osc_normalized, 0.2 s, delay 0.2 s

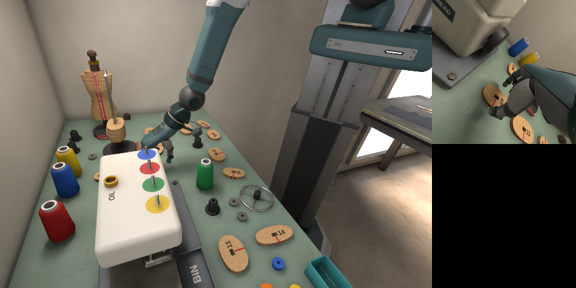R 506 -404 36, -5 -7 -100, 81 -59 0, 39, tips 15 9 125, 15 84 125, 6 44 74. Base. Camera 900 20 478, -74 -40 -54, -52 85 7

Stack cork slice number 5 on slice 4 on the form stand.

[-0.003, 0.004, -0.034, 0.000, 0.000, 0.000, 0.36, 0.000, 0.014, 0.000, 0.000, -0.021, 0.000, 0.000, 0.000, 0.000, 0.000, 0.000, 0.000]
